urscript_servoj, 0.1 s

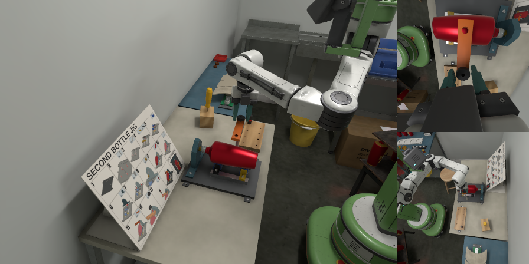R joints -83 76 87 112 -78 -97 -133, 687 175 223, 0 0 -100, 97 25 0, 38. Torso joints 498. Base. Camera 589 1135 797, 22 -79 -57, -95 -30 4
servoj([-1.4515, 1.3288, 1.5239, 1.9602, -1.3619, -1.7014, -2.3149])
rq_move(153)
set_torso([0.498])
set_base([0.000, 0.000, 0.0000])

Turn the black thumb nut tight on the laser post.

servoj([-1.4515, 1.3289, 1.5240, 1.9603, -1.3619, -1.7012, -2.3141])
rq_move(251)
set_base([0.000, 0.000, -0.0001])
